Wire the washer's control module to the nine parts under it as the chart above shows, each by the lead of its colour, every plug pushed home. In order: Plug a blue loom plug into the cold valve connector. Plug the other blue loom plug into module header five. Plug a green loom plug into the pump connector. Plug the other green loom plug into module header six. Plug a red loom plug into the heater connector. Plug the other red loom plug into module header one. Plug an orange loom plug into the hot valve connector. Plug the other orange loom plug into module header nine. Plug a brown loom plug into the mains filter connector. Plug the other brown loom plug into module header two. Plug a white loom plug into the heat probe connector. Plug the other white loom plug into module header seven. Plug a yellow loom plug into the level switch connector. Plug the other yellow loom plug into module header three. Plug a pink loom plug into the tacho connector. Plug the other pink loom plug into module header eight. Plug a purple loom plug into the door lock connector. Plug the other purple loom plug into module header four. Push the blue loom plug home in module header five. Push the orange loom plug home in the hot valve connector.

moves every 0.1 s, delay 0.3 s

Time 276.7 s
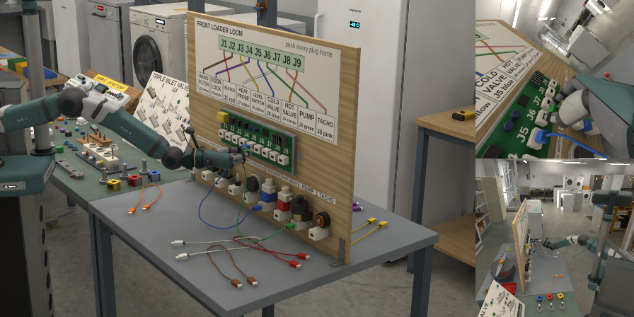C519 R505682792586490551552516416005t513531624i516558626m507545563e369643798

hold
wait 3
R502499502497500499500
R504499503495500498500t503520494i503480492
R505500503
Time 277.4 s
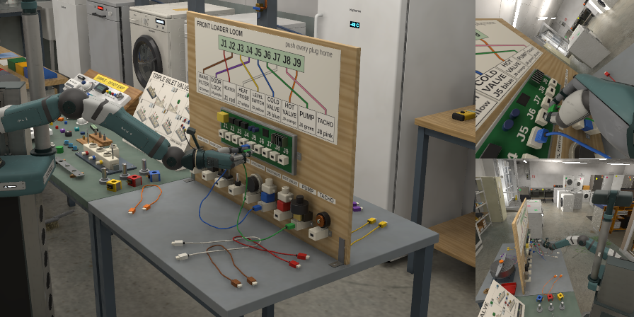C519 R505683792585490551552516416005t513531624i516558626m507545563e369644798

R504500503499500499500t504521493
R503499503
R503499502500500500500
R503500502
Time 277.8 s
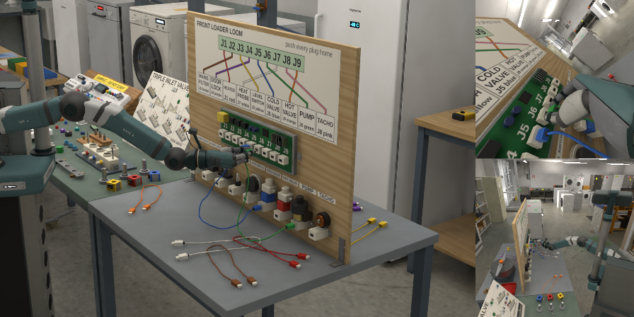C519 R507683793585491552553511416005t513531625i516558626m507545563e370646798

R503500503
R504501503500500500500
R504501503
hold
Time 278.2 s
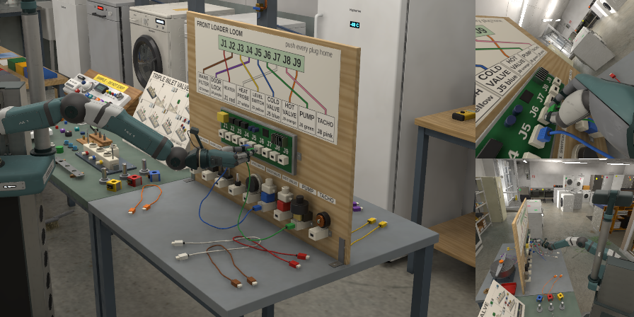C519 R508682794585490552553511416005t514531625i516558626m507545563e370648799

hold
Rt503524492i504476490
R504501502t504528489i505472487
R504501503t504529489
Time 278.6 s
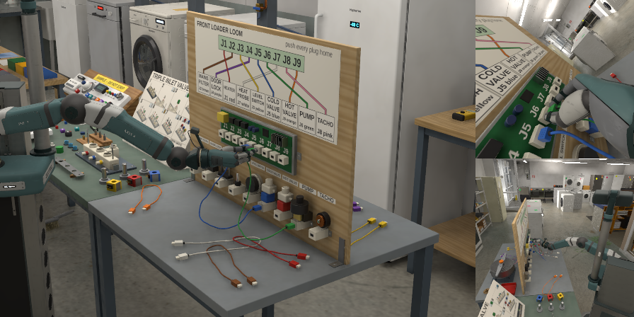C519 R509682794585490552553511416005t514531624i516558626m507545563e370649799

R505500503500500500500i503472486
hold
R506501504
hold
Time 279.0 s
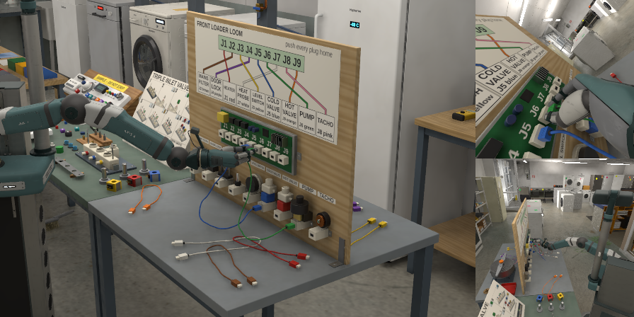C519 R509682794585490552553511416004t513532624i517558626m507545563e371649799

hold
R502500502t505528490i504473488
R500500500t504525491i503476489
R500500500t504523492i503477490
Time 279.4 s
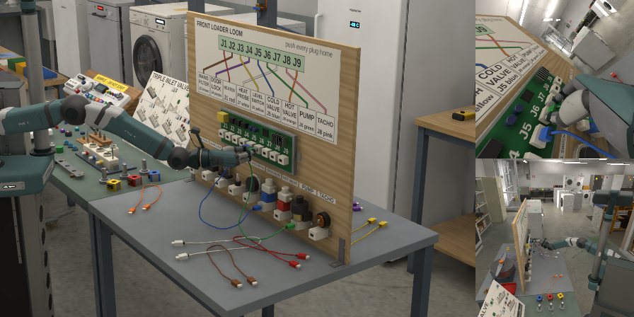C519 R509682794585490552553511416005t513531625i517557626m507545563e371650799

Ri503478491
R501500501t503516495i501484494m500500502
Rt502505498i499497497m499499507
Rt502497500i498506499m499500508
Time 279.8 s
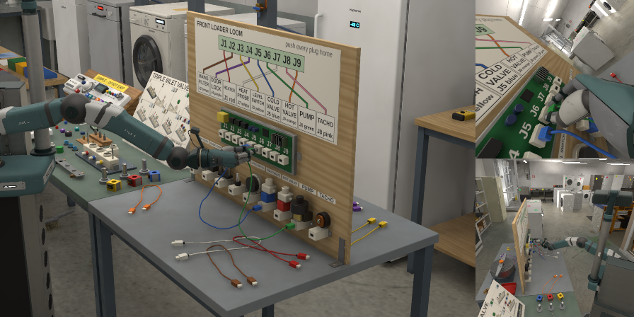C519 R509682794585491552553511416005t513532625i518558626m507545563e370648799

Rt502496500i498508499m499499509
Rt502496500i498507500m500501506
Rm500500505
Rt500499500i499501500m500501505
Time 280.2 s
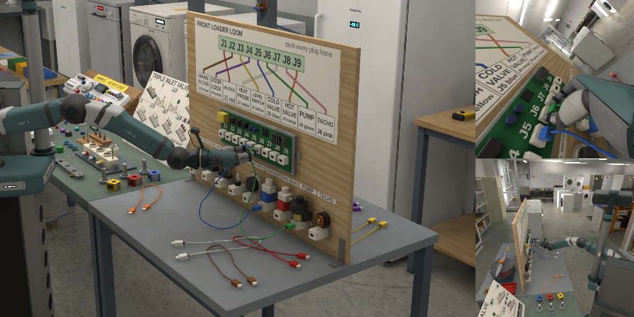C519 R509682795585490552553511416007t514530624i516562625m506544569e370649799

Rt500496500i500503500m500500505
Rm500500505
Rm500500503
hold
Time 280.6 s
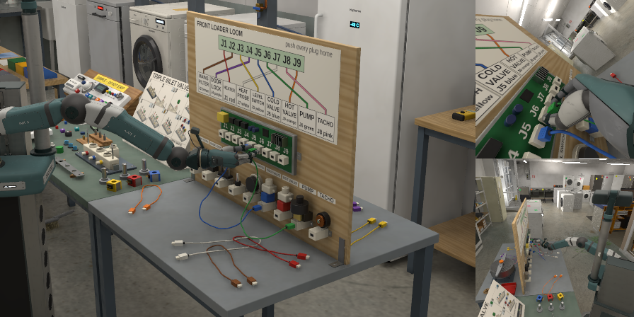C519 R509683794585490552553511416013t516527624i515567625m506544573e370649799

R500499501
R498499500
R497499498m500499500
R495499497m500499499
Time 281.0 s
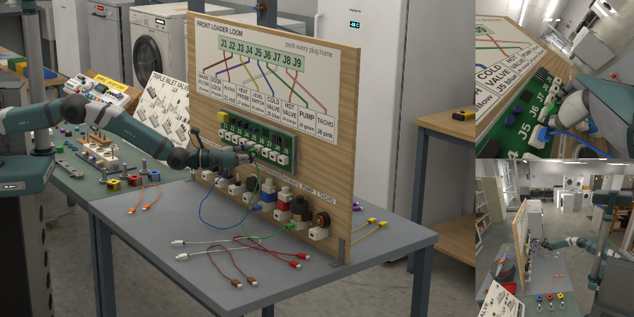C519 R509683794585490552553511416017t515525624i515570625m506544577e370649799

R494500496500501500500
R495500497m500499499
Rm500500498
hold
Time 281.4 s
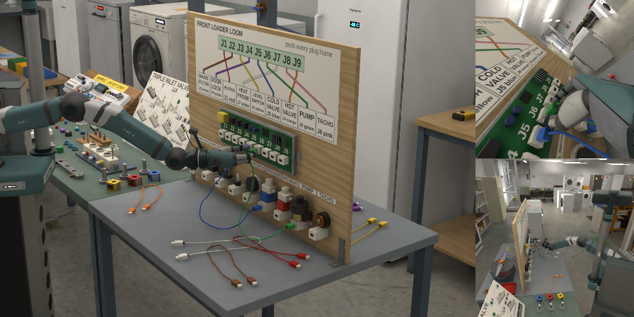C519 R507682793585490552553511416018t515524624i515570625m506543577e370647798

hold
hold
R503502499495500497500
R505503498491501494500
R504503498493501496500
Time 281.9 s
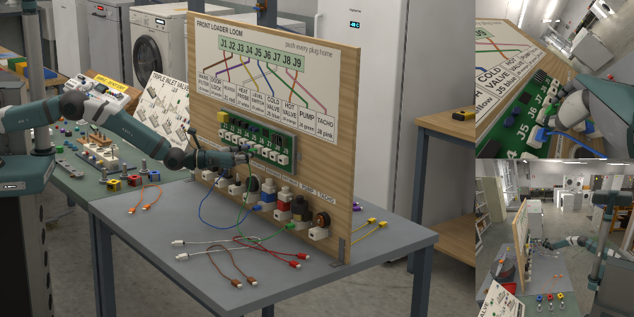C519 R506683793585491552552511415018t515524624i515570625m506543575e369645798

hold
hold
hold
hold
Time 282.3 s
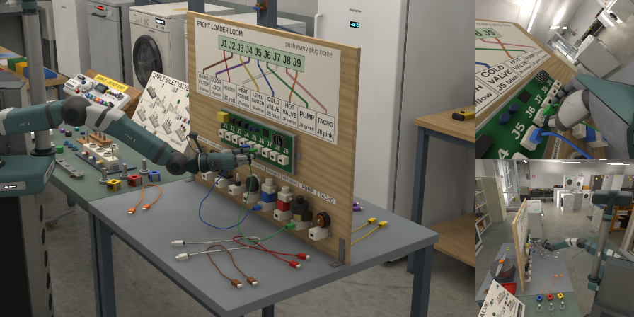C519 R508684792585491552552501415018t515524624i515570625m506543575e371650798

Rt500503500i500497500
Rt500505500i500495500
hold
Rt500504500i500495500
Rt500504500i500495500
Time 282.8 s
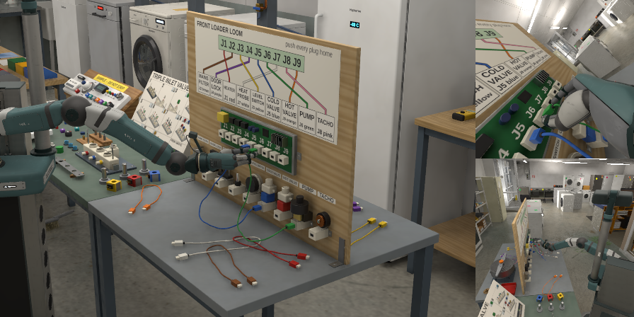C519 R508684792585491552552500415017t515524624i515569625m506543575e371650798

Ri500495500
Rt499504500i500495500
Rt500502499
Rt500509498i501490497m500500498
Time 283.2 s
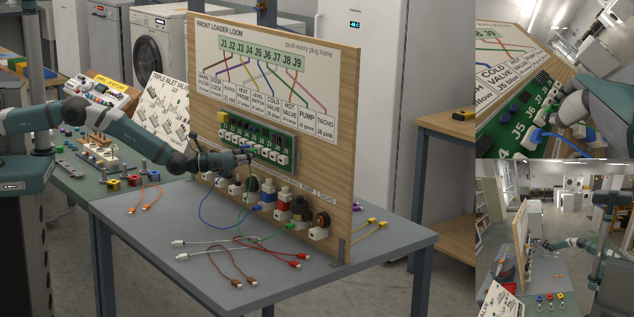C519 R508684792585491552552500415009t516529624i515563626m506543574e371650798

Rt501515496i503484495m500500497
Rt501517495i503483494m500500497
Rm500500497
Rm500500497
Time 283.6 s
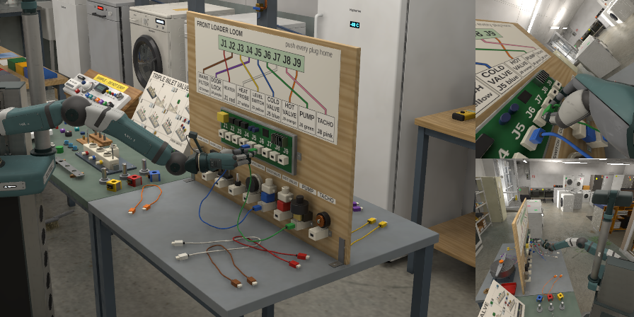C519 R508684792585491552552500415006t515530624i515561626m506543574e371650798

Rm500500497
Rm500500497
hold
Rm500500497
hold
R501499499m500500497
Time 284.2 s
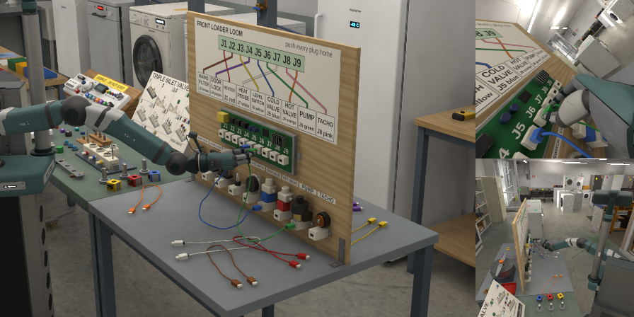C519 R508684792585491552552500415005t515531624i516559626m507543568e371650798

hold
hold
R499500502m500501498
R497500504500499499500t503525490i505476489m500501499
R499500504t504533485i506468483
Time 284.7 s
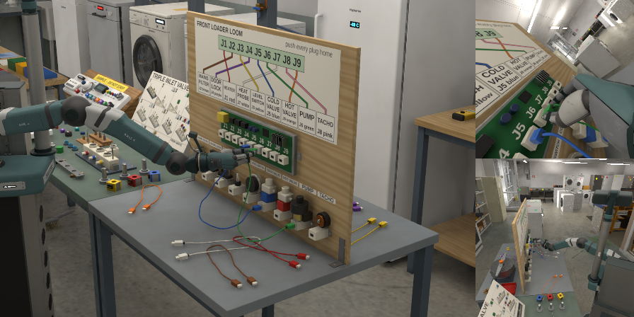C519 R508683792585491552552500415005t515531624i516559626m507544565e371650798

R501500504t504534485i507468483
R502499504
R503499504m500501499
R504500506
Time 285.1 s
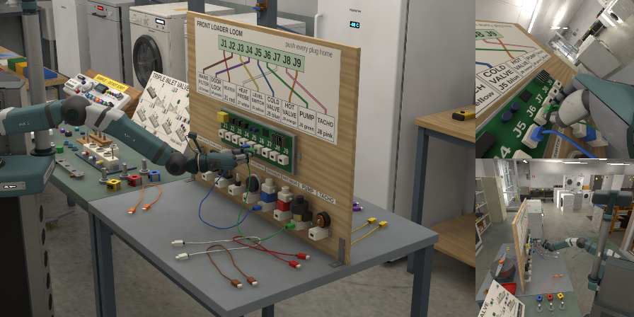C519 R507684793585490552552500415004t515532624i516559625m507544563e371650798

R505500507
R506500507500499501500
R507501506
R508501506
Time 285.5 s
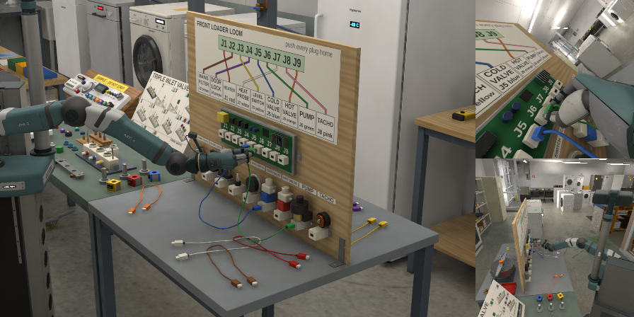C519 R508683793585490552553500415004t515533624i516559625m507545563e371651798

R508501507
R508501508
Rt504534485i507467483
R502499502
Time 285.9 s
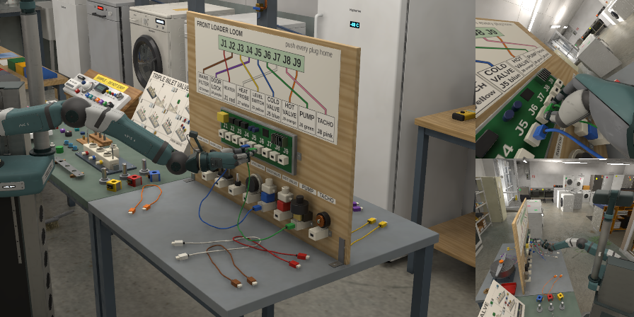C519 R508683794584491553553501415004t515533624i516559625m507545563e371652798

R503500503
hold
hold
hold
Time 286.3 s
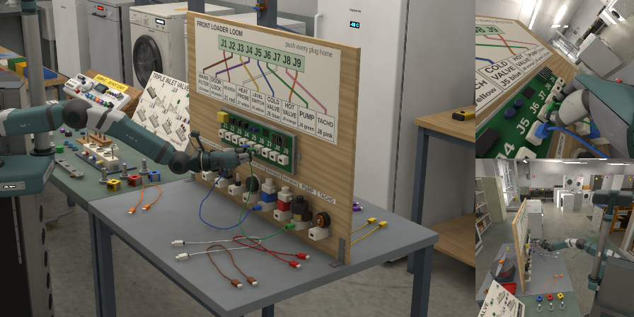C519 R510683795584491553553500415004t515533624i516559625m507546562e372653799

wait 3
R503501504
R504502504t504537482i507464480
Ri508464480
R504502504
hold
hold
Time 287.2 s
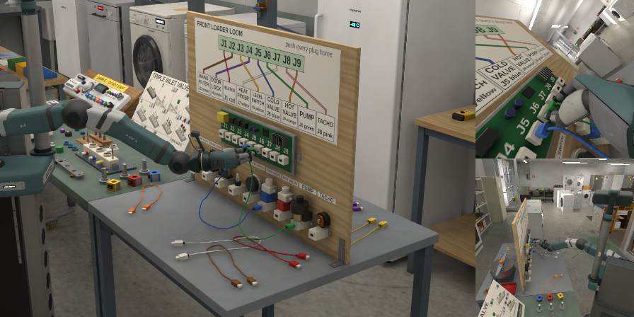C519 R510683795584491553553500415004t516533624i516559625m507546562e372653799

R505503504t505539479i508461477
R506503505t505540479
R506503505500499500500
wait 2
R507503505t505542477i509458474
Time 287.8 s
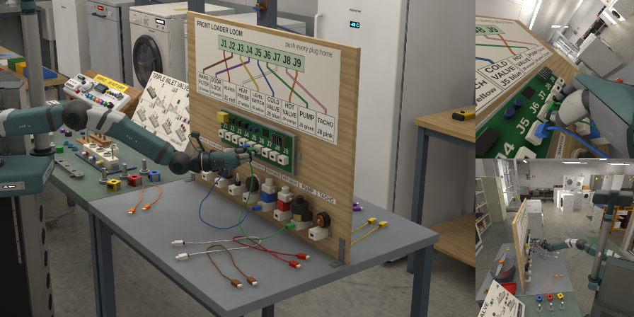C519 R510684795584490553553500415004t516533624i516559625m507546562e372654799

R508503505i509458473
R508503505t505543476
hold
hold
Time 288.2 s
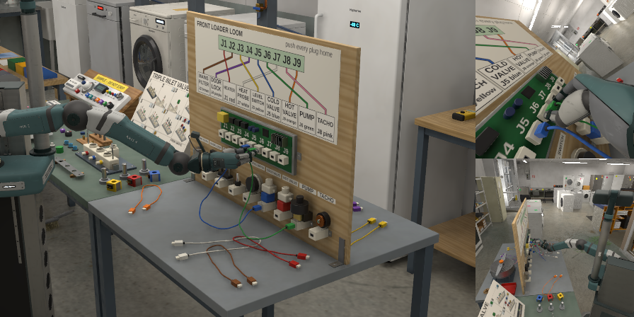C519 R510684795584490553553500416004t516534624i516559625m507546562e372654799

R508503505
R509503505t505543475i509457472
hold
R509503505
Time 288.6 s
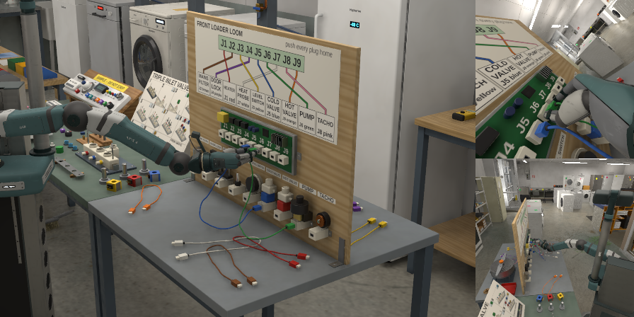C519 R510684795584490553554500416004t516534624i516559625m507546562e372655799

hold
hold
hold
R510503506
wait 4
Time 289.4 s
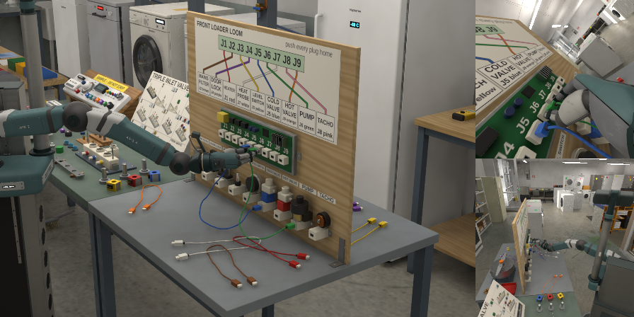C519 R510684795584490553554500416004t516534624i516559625m507546562e372656799

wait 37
R505501503t505541478i509458475
R501500500500500500500t503535483i507464480
R500500500t502529488i505469486
Rt502527489i505471487
R501501500t501520493i503479491m500499503
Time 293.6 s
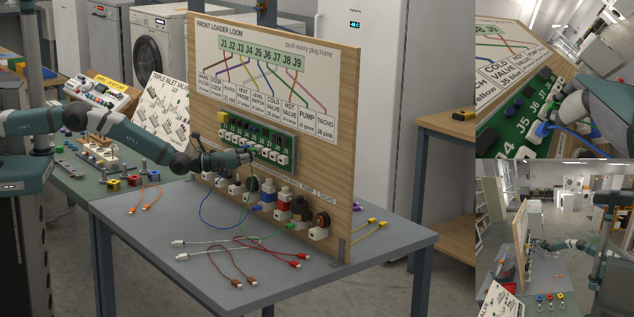C519 R510684795584490553554501416003t516534624i516559626m507546562e372655799

Rt500506498i500494497
R500501500t500496500i500505499m500497508
Rt499495500i499506500m499499510
R500501500500500500500t499495500i500506500m499500510
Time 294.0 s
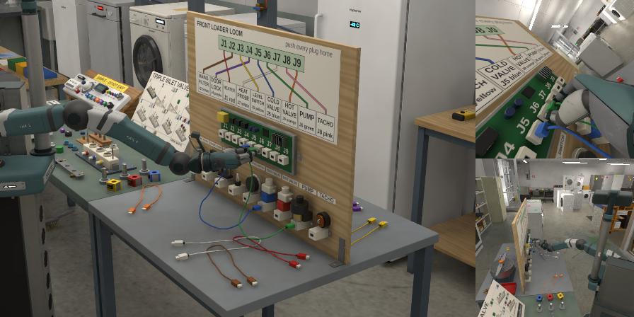C519 R510684795584489553553501416004t516533624i515560626m507545563e372654799

Rt499495500m499501507
Ri500501500m500501506
R501499502t499492500i500503500
Rt499491500
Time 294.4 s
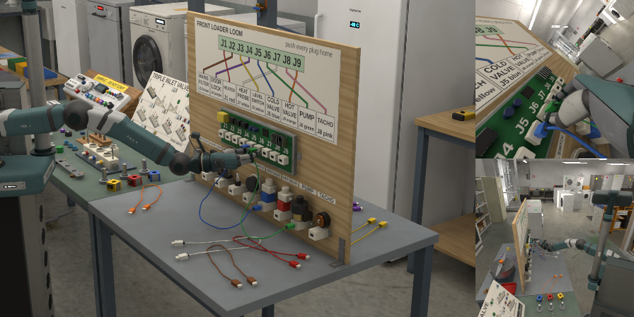C519 R510684795584490553553501415009t516530624i515564625m506543571e372654799

Rt500490501
hold
Rt499490501m500501501
R498500501t499489501
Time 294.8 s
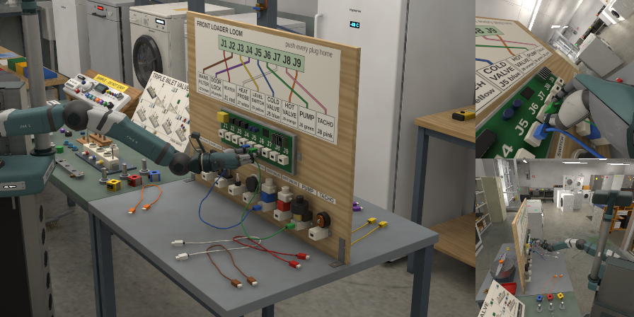C519 R510684795584489553553501415013t515528623i515569625m506543576e372654799

R496500501m500501500
R493500499t499488501
R492499496500501500500m500501500
Rt499489501m500501499
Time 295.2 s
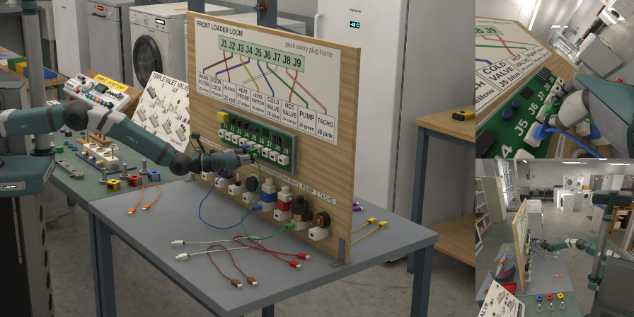C519 R510684794584489553553501415015t515527624i516570625m506543576e372654799

R498499499
Rm500499499
Rm500499499
Rt500493501
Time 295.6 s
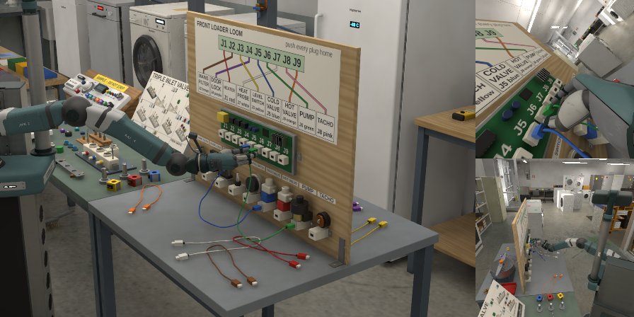C519 R508684794585490552553501415020t515522624i515570625m506544576e371651798

hold
Rt500494501
R500499501t500495500
R502498500
R502498500499500499500t501496500
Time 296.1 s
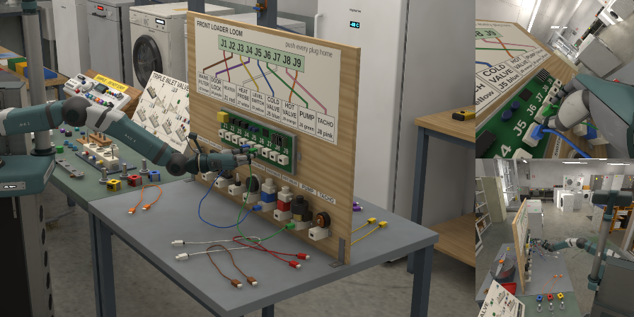C519 R508684793585490552553501415021t515521625i515570625m506544574e371651798

Rt501497500
R500499500500500500500t501498500
hold
R500499500t500499500
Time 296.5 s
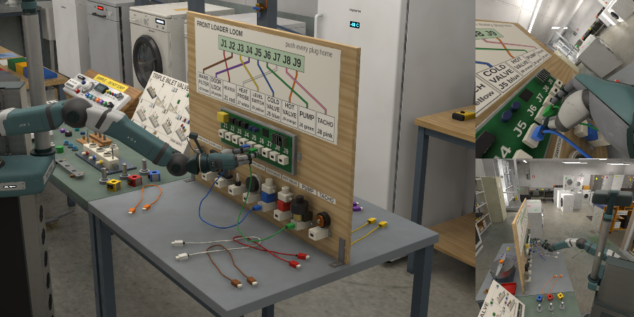C519 R508684793585489552553500415021t515520625i515570625m506544574e371652798

Rt500501500i500497500
Rt500505500i500495500
Rt500505500
Rt500505500i500495500
Rt500504500i500495500
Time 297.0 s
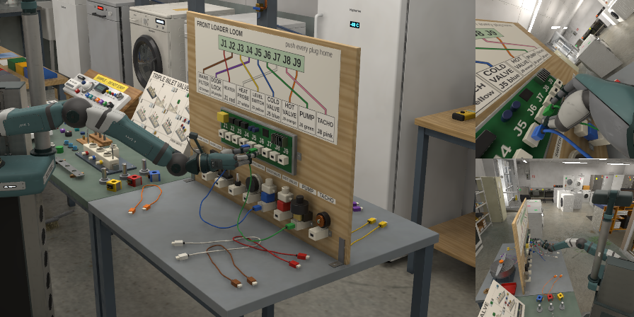C519 R508684793585489552553500415019t515522624i516569625m506544574e371652798

Rt500504500i500495500
Rt500504500i500495500
Rt500504500i501495500
Rt499499500i500496500
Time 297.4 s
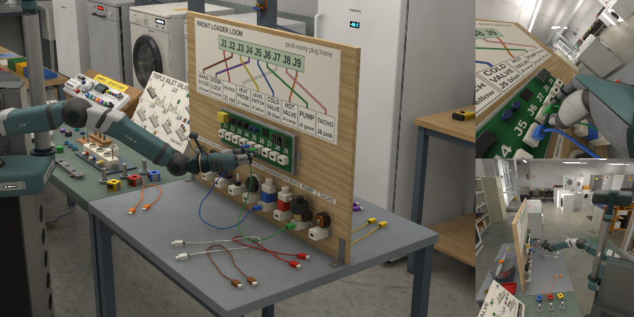C519 R508684794585489552553500415011t515528624i516563626m506544574e371652798

Rt501514496i502486495m500500499
Rt503530488i505471486m500500497
Rt506543478i509460475
Rm500500497
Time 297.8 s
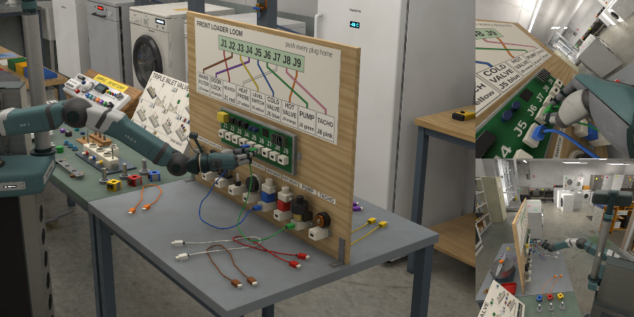C519 R508684793585489552553500415008t515529625i516559626m506544574e371652798

Rm500500497
Rm500500497
Rm500500497
hold
Rm500500497
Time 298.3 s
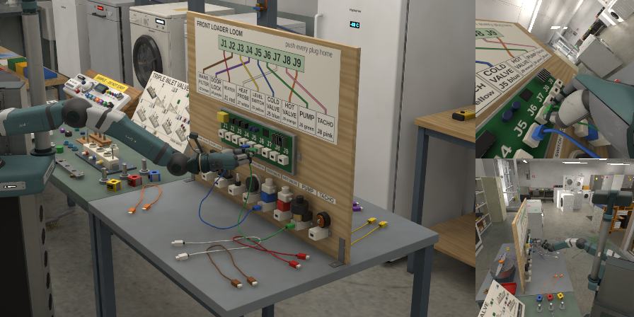C519 R508684793585489552553500415004t515531624i516557625m506544570e371652798

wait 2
Rt505541479m500500497
hold
R499500499
hold
